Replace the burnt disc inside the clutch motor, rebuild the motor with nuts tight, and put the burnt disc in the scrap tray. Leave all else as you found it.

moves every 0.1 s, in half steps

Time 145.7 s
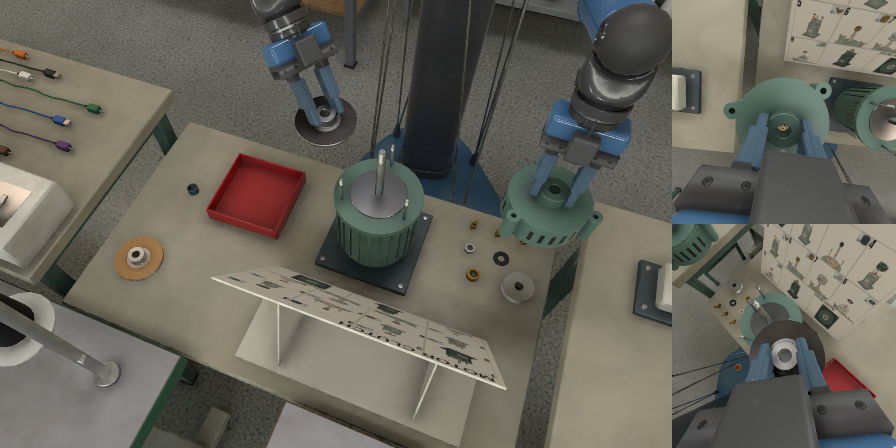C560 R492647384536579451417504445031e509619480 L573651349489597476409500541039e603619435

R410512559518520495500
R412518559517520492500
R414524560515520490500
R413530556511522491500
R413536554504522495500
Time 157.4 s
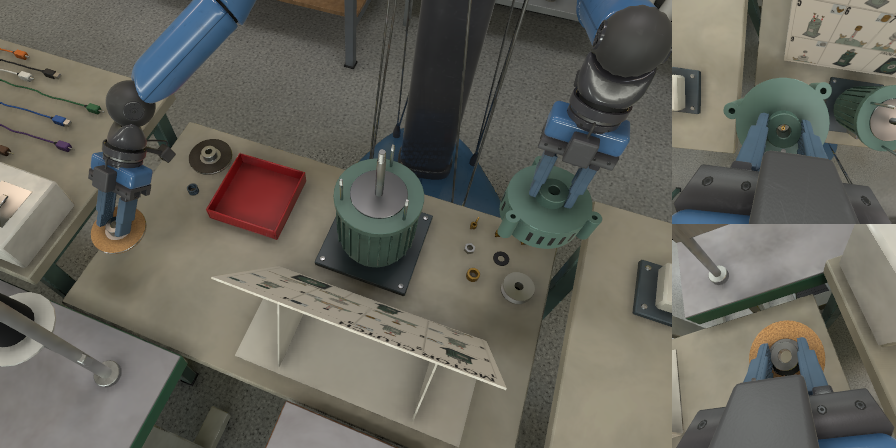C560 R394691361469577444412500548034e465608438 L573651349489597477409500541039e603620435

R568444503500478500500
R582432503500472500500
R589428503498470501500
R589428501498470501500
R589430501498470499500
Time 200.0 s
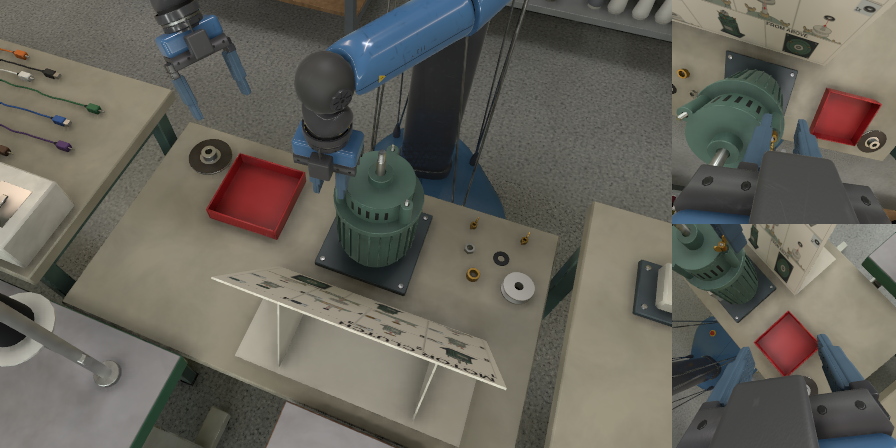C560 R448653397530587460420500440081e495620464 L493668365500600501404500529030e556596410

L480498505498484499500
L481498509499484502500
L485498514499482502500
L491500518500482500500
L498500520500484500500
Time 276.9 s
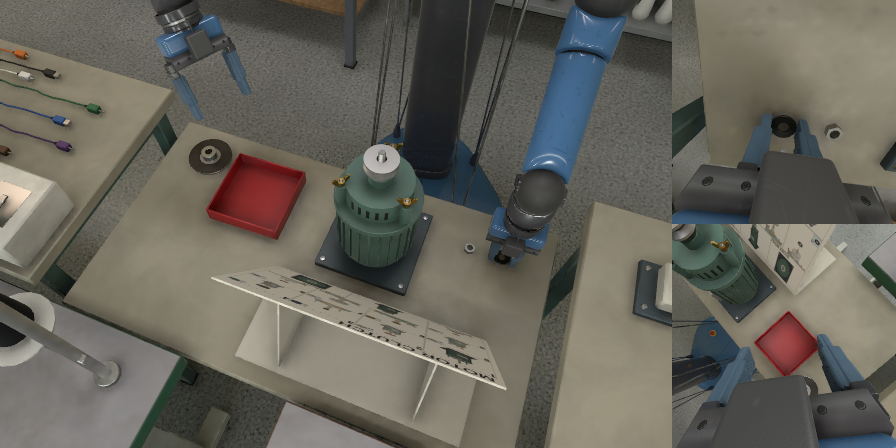C560 R448653397530587460420500440081e495620464 L576725361500600500407500536031e597616421

L502420501
L499402502
L499396502
L500394500
L500394500
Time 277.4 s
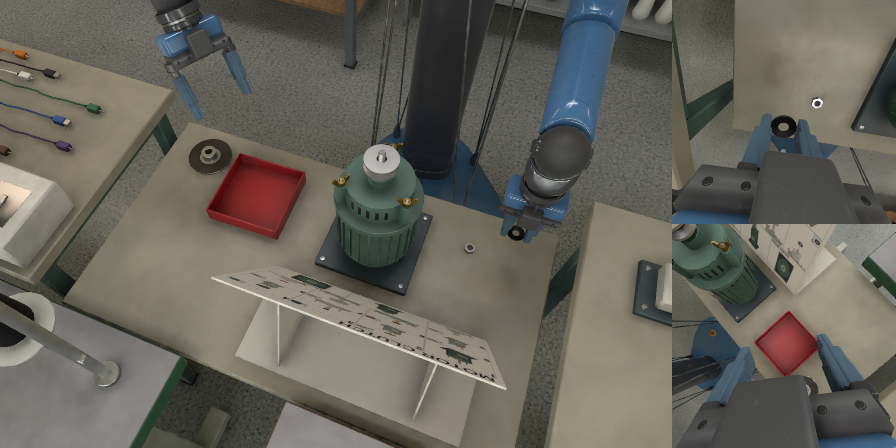C560 R448653397530586460420500440081e495620464 L576697361500600499407500536031e602620434

L496394501
L491394502
L480396503
L467400505
L450408508
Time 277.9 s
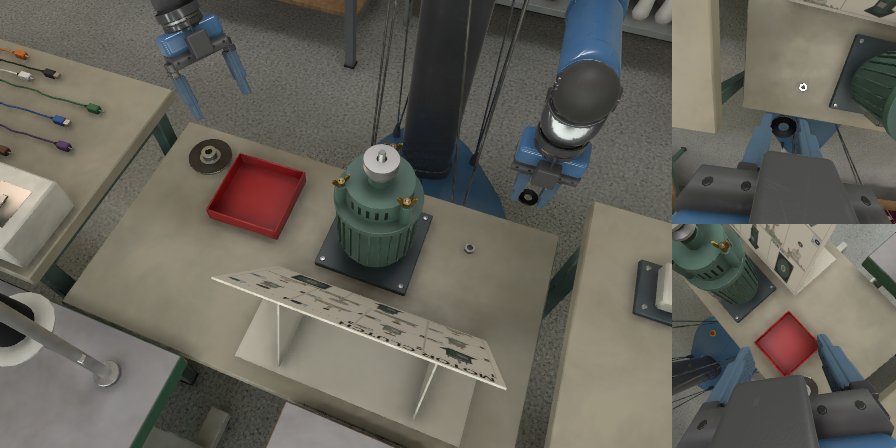C560 R448653397530587460420500440081e495620464 L572669362500600500407500536031e602620435

L434418512
L418436516
L405452518
L399468518499500502500
L395480517499500504500
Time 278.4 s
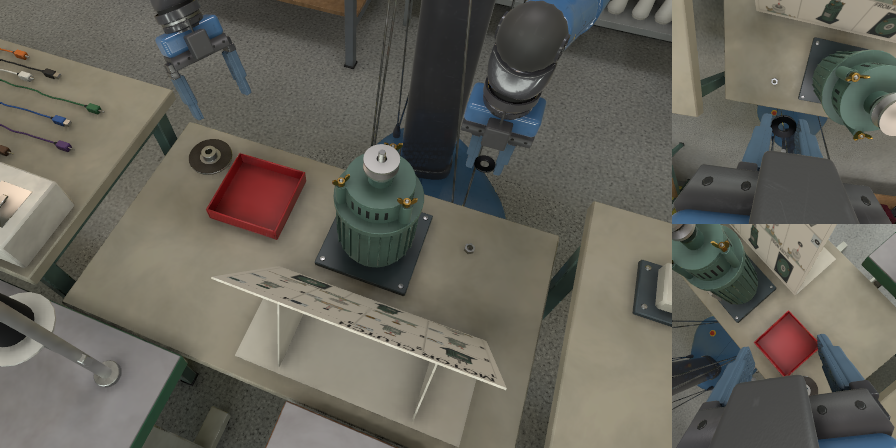C560 R448653397530587460420500440081e495620464 L552653365500600500407501536031e593618428

L394490519499500502500
L394494521502500501500
L396496520
L403496517
L423496515
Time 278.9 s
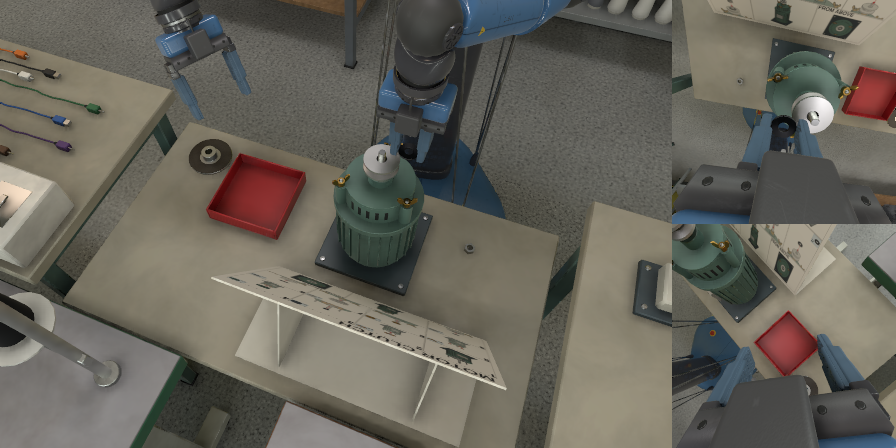C560 R448653397530587460420500440081e495620464 L521651370500600500407500536031e578612421

L447496511
L473498507500500500500
hold
hold
hold
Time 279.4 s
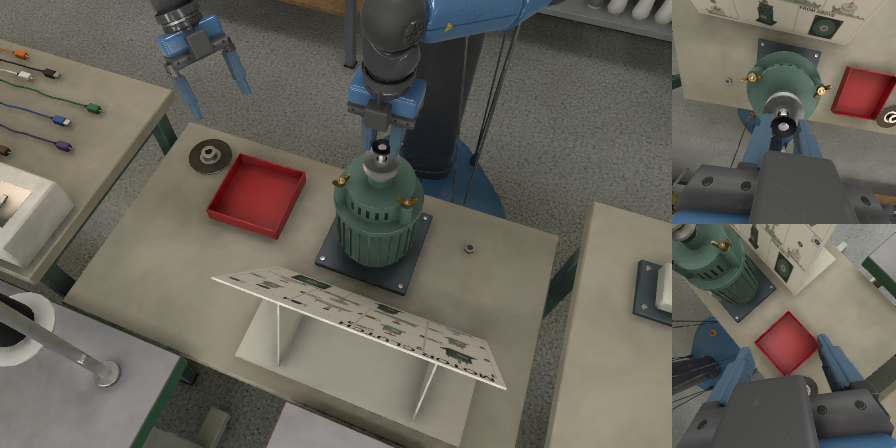C560 R448653397530587460420500440081e495620464 L513651372500600500407500536031e574610420

hold
hold
L500502500
L501506498
L501508498
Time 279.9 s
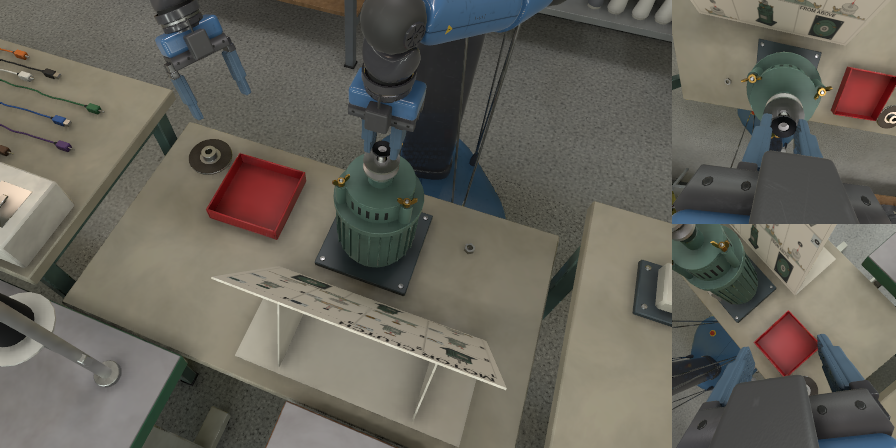C560 R448653397530587460420500440081e495620464 L513652371500600500407500536031e574610420

L500508500
L500510500
L500510500
L500510500
L500508500
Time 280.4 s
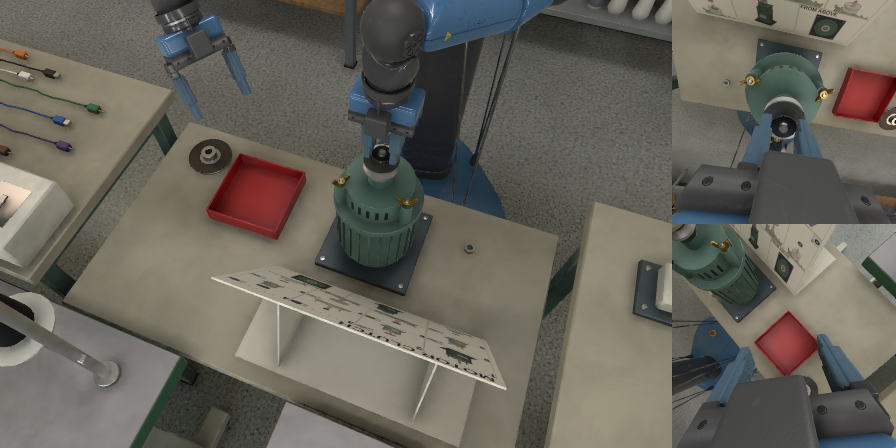C560 R448653397530587460420500440081e495620464 L513654371500600500407500536031e574610420

L500508500
L500510500
L500510500
L500508500
L500506500
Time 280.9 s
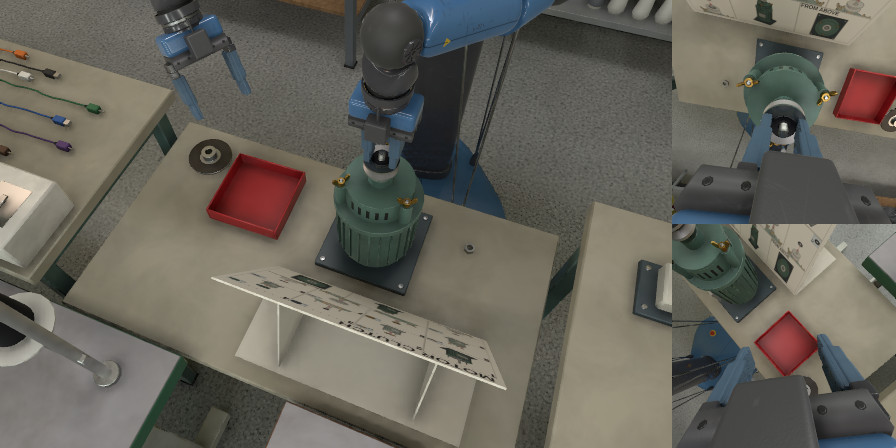C560 R448653397530587460420500440081e495620464 L513657371500600500407500536031e575611421

hold
hold
L500500500500500500515
hold
hold
hold
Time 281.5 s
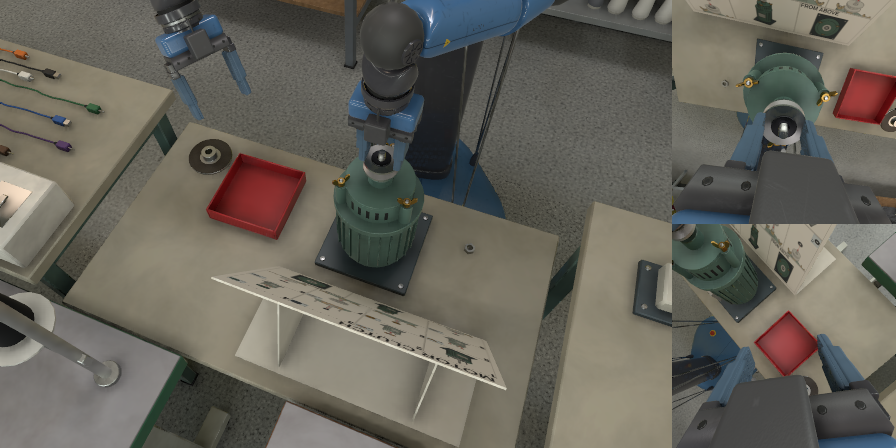C560 R448653397530587460420500440081e495620464 L513657371500600500407500536046e575611421

hold
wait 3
L501490502
L501478502
L500472500
L504474499500500500486
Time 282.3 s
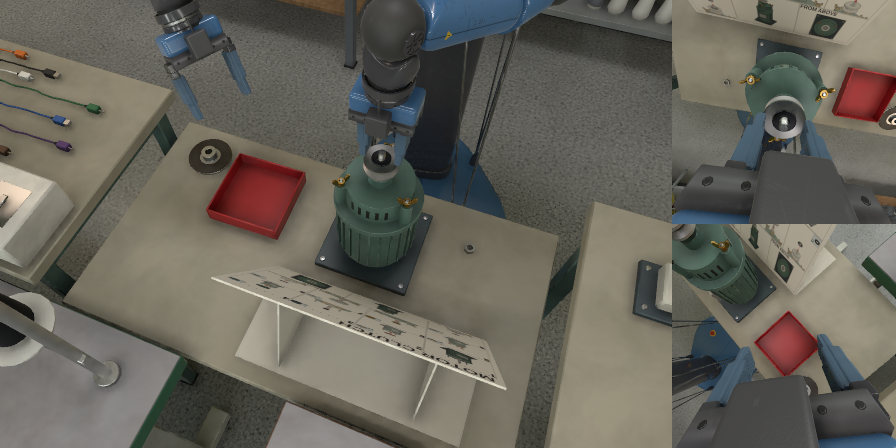C560 R448653397530587460420500440081e495620464 L513653371500600500407500536046e574611420

L524484497
L550498494
L574504490
L591508489
L598514487
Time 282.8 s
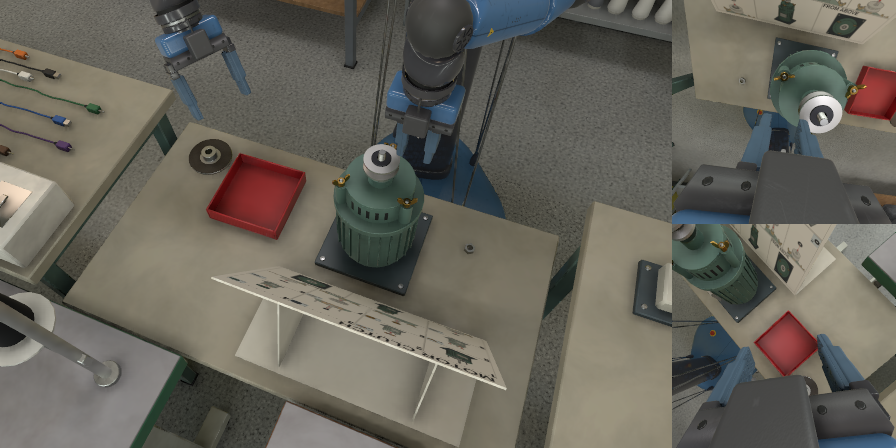C560 R447653397530586460420500440081e495620464 L526652370500600500407500536032e584615424

L598522487
L593534490
L584548489
L574564490
L560576493
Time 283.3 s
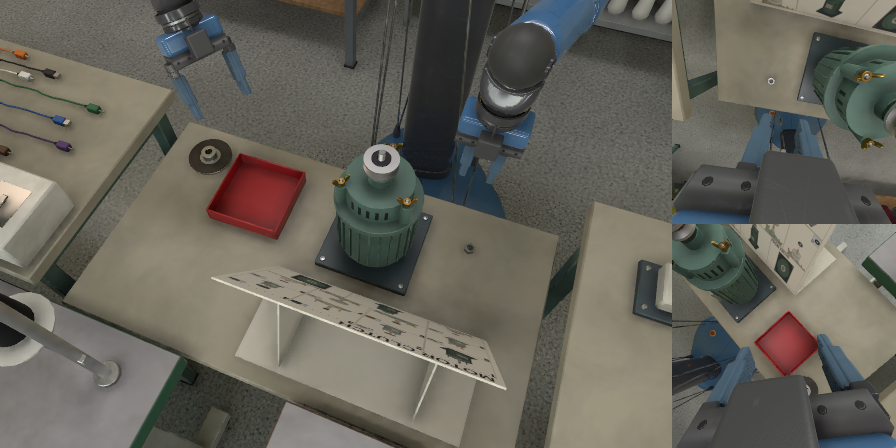C560 R448653397530586460420500440081e495620464 L551661367499600500407499536032e597619432

L545588497
L530594496
L518596497
L509598498
L502600501
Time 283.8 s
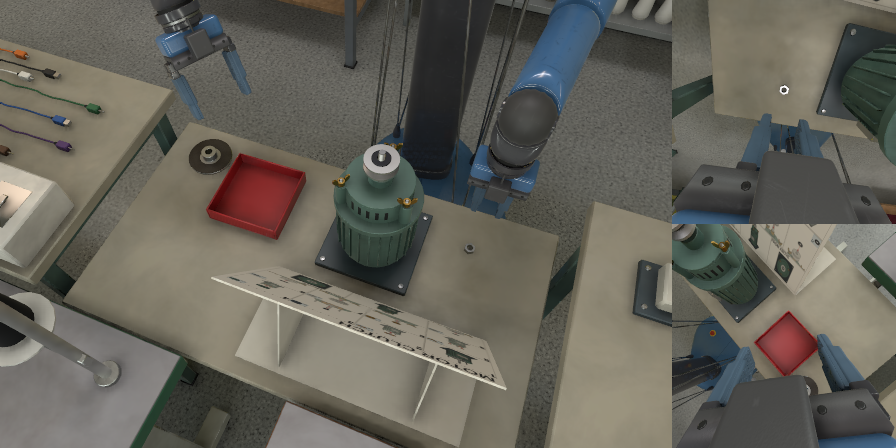C560 R448653397530587460420500440081e495620464 L561687366500600501407500536032e600619435

L500598500
L498594499
L498588499
L498568499
L500546500
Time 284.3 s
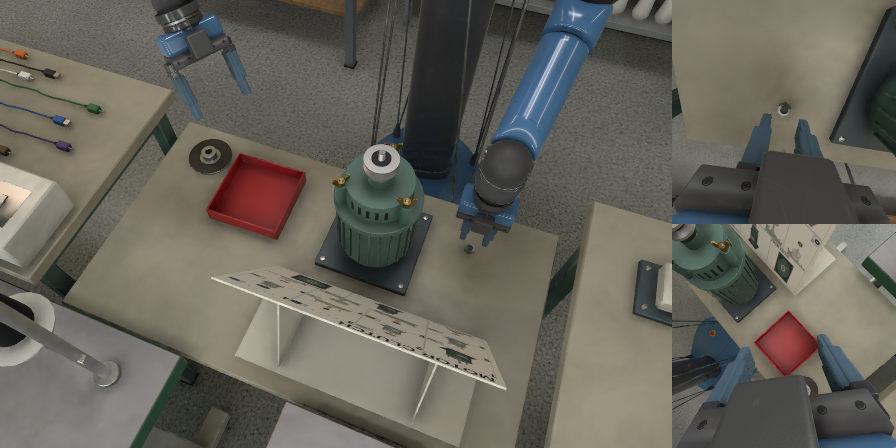C560 R448653397530587460420500440081e495620464 L561715366500600500407500536032e596618427

L500522500
L500506500
hold
hold
L498520499
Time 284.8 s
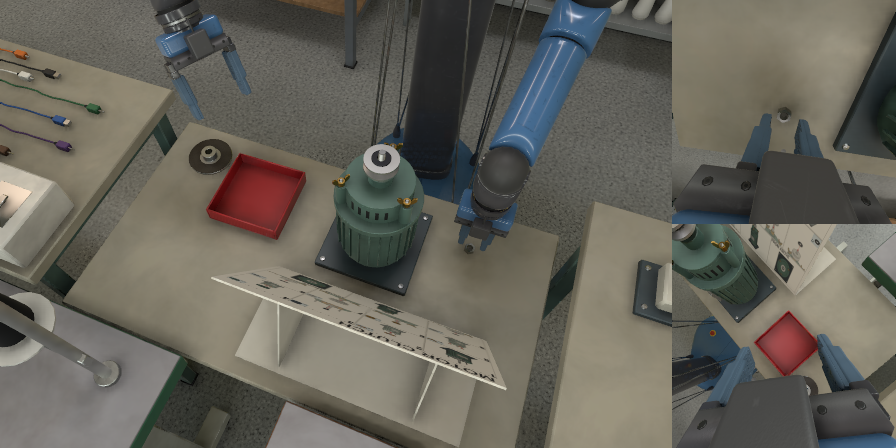C560 R448653397530587460420500440081e495620464 L561718366500600500407500536032e595617425

L498538499
L498536499500502500500
L500524500
L502512501
hold
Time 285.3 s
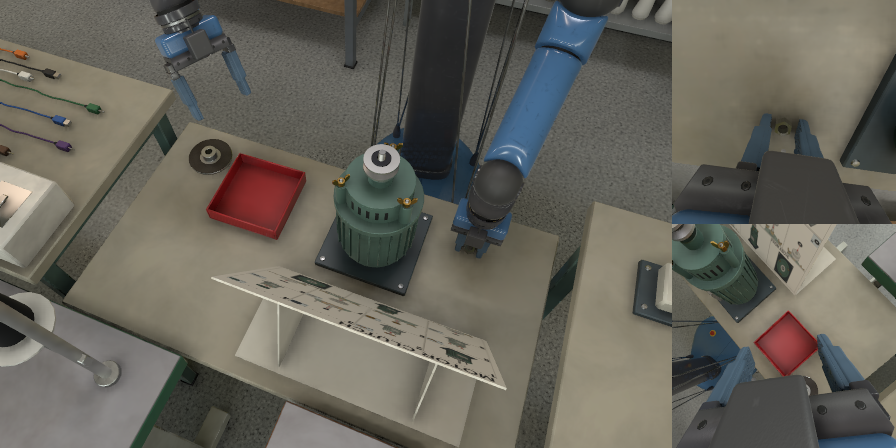C560 R448653397530587460420500440081e495620464 L561726366500600500407500537032e591615419

L500498500
L500498500500500500468
hold
hold
hold
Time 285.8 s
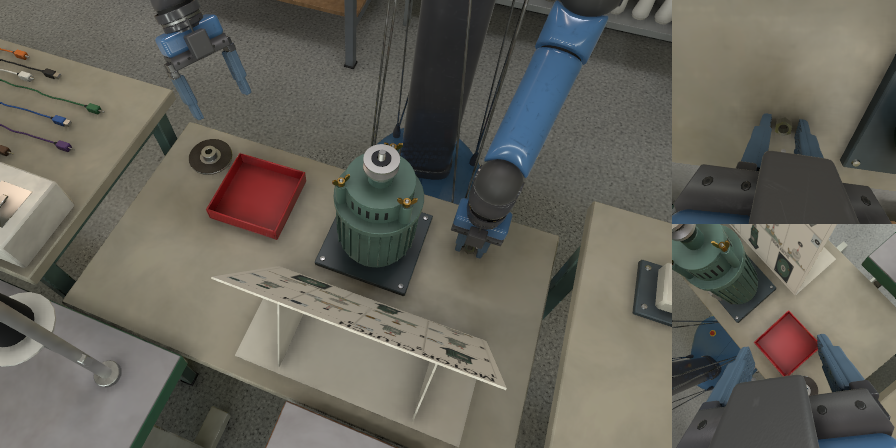C560 R448653397530587460420500440081e495620464 L561726366500600500407500537032e591615419

hold
hold
hold
hold
hold
hold
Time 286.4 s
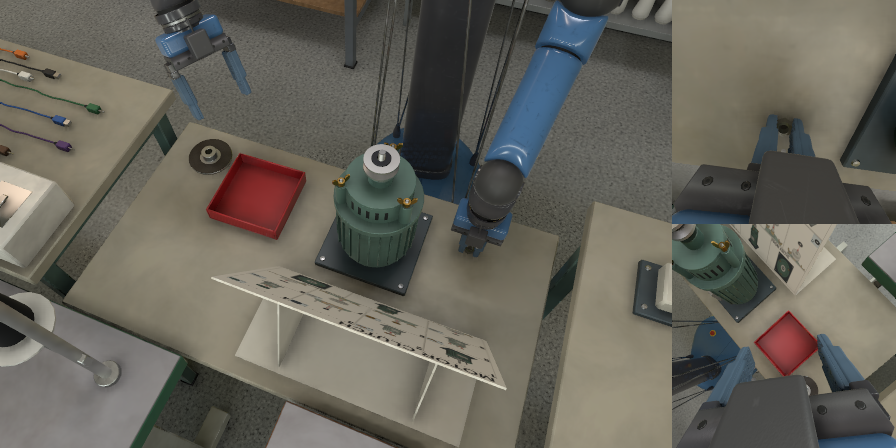C560 R448653397530587460420500440081e495620464 L561726366500600500407500537018e591615419

L500490500
L500476500
L499450502
L501424502
L502406501
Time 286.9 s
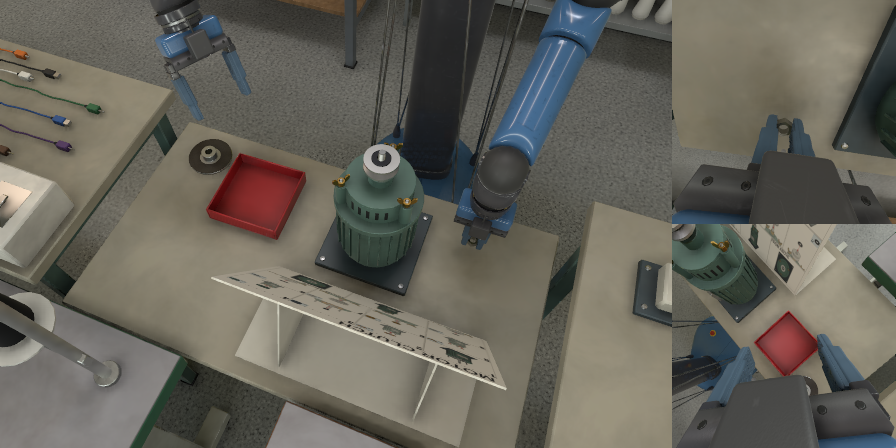C560 R448653397530587460420500440081e495620464 L561715366500600500407500537018e596618427

L500400500
L500398500
L500398500
L498398501
L494398500
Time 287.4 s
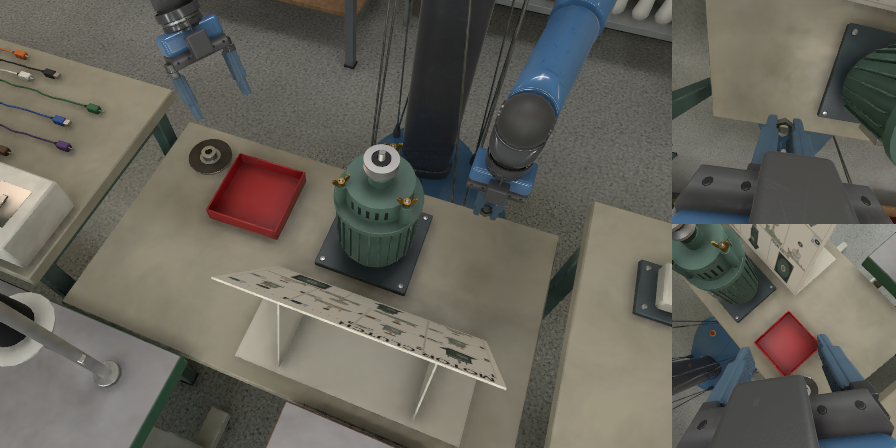C560 R448653397530587460420500440081e495620464 L560686366500600500407500537018e600620436

L485400502
L474402503500498500500
L461410505500492500500
L448422506502480499500
L442438506502450499500
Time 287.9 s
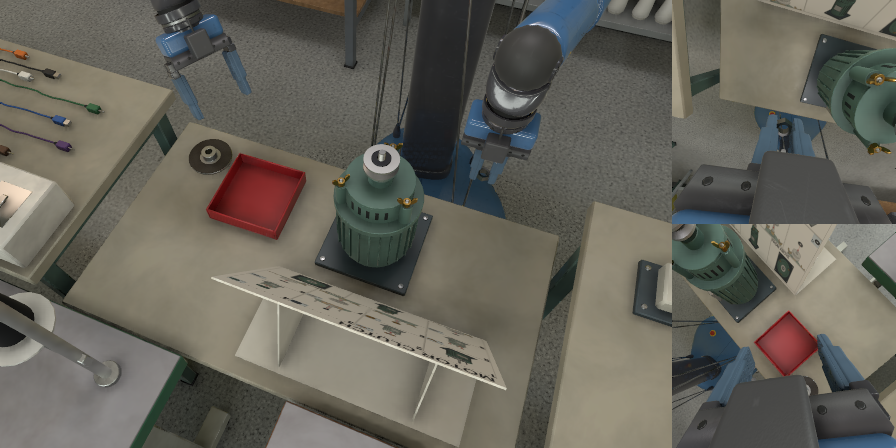C560 R448653397530587460420500440081e495620464 L552661367500600500405500530018e597619432

L440454507502424501500
L437466509499414502500
L433472509499412502500
L424478509499410502500
L418484509502410501500
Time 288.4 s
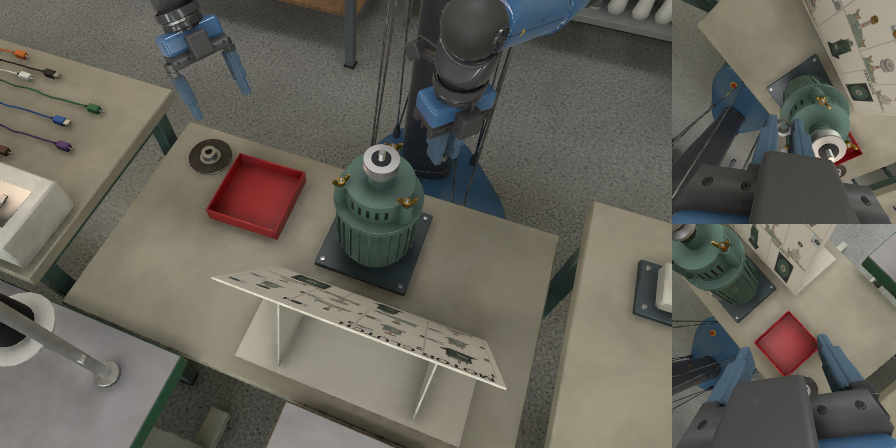C560 R448653397530587460420500440081e495620464 L534652369500600500412500452018e586616425

L416490511502414501500
L417494511499420502500
L433496509499436502500
L454498507499454502500
L478498504499476502500
